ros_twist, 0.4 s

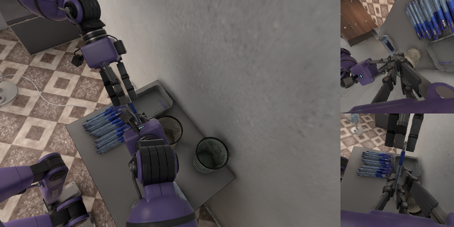R 482 -65 786, 22 64 -73, 98 -17 14, 9. L 476 19 833, -3 -75 -66, 38 61 -70, 5. Camera 372 -296 1347, 33 34 -88, 82 -57 8

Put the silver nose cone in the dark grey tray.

right_twist: {linear: {x: 0.000, y: 0.000, z: 0.000}, angular: {x: 0.00, y: 0.00, z: 0.00}}
right_gripper: {position: 0.000}
left_twist: {linear: {x: -0.003, y: -0.006, z: 0.007}, angular: {x: 0.02, y: 0.53, z: 0.47}}
left_gripper: {position: 0.004}
